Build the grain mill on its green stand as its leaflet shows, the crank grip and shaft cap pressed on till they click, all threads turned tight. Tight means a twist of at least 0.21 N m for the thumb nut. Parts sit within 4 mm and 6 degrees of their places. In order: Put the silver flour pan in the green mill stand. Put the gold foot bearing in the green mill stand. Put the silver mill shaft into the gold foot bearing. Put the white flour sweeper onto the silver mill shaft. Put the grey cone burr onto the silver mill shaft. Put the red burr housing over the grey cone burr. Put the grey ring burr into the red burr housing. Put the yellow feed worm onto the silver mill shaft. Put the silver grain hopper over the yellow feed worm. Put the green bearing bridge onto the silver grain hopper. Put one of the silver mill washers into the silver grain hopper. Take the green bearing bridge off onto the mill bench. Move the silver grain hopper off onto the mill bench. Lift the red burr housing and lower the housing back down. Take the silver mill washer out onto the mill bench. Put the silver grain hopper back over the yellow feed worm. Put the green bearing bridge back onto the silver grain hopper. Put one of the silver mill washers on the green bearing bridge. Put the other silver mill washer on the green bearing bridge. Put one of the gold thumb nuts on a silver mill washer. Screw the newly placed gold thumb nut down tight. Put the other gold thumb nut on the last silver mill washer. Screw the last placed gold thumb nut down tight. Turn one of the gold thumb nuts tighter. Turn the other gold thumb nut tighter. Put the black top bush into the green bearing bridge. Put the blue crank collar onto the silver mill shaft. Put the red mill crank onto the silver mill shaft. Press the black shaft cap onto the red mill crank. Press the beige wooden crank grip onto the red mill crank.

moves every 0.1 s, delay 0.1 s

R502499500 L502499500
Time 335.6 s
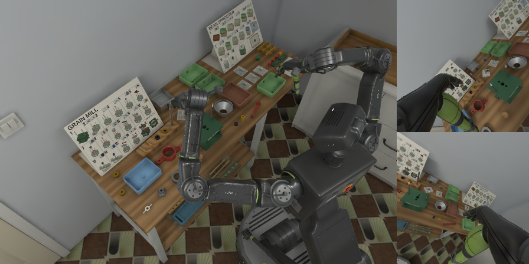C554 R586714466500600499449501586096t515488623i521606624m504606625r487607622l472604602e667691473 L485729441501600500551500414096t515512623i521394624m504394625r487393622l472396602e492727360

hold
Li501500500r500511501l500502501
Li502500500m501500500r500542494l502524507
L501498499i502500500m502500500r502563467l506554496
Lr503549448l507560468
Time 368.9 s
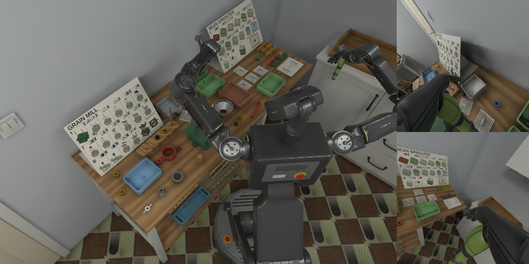C554 R654742518474597503511500599096t515488623i521606624m504606625r487607622l472604602e711734445 L484767531491598519587498549096t515518621i522385620m504382623r490459567l479462562e481715465

L500495499500501501500
L499499499
hold
B500500501
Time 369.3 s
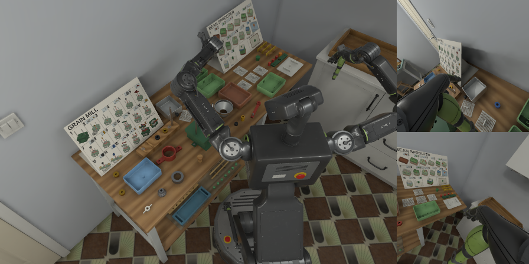C554 R654742518474597503511500599096t515488623i521606624m504606625r487607622l472604602e711734445 L485764531490598518588501547096t515518621i522385620m504382623r490459567l479462562e482713465

B502497510
B506492527
B510487544
B513484556
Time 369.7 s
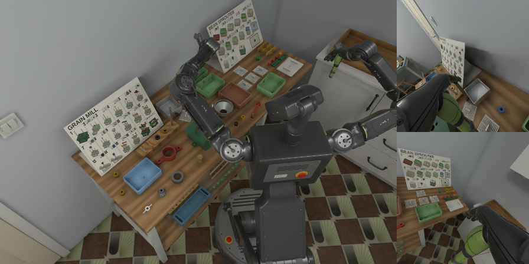C554 R649741523474597502506500600096t515488623i521606624m504606625r487607622l472604602e711734451 L480764527489598518586500552096t515518621i522385620m504382623r490459567l479462562e481713463

B514483559
B513484556
B510487546
B506492528
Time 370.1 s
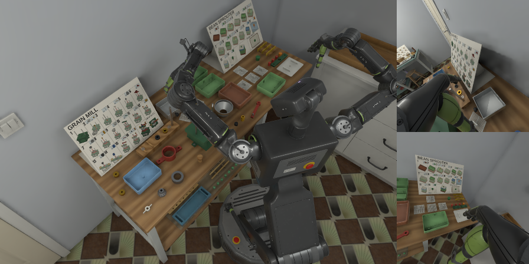C554 R635742540474597497489501599096t515488623i521606624m504606625r487607622l472604602e707734478 L468764515486598515575501566096t515518621i522385620m504382623r490459567l479462562e480713451

hold
hold
hold
hold
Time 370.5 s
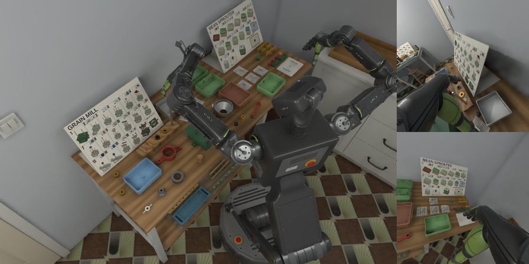C554 R632741542475597496486500599096t515488623i521606624m504606625r487607622l472604602e706734486 L466764511485598515573500568096t515518621i522385620m504382623r490459567l479462562e479713447

hold
R500499500 L498512501
L496526501
L494540502
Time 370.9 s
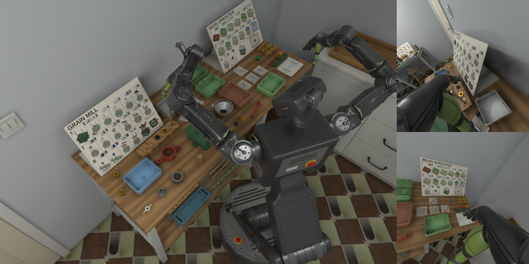C554 R632742542475597496486500599096t515488623i521606624m504606625r487607622l472604602e706734486 L465767512485598515573501568096t515518621i522385620m504382623r490459567l479462562e479714447

L493546503
L493550503e497520510
L494548503
L495541502
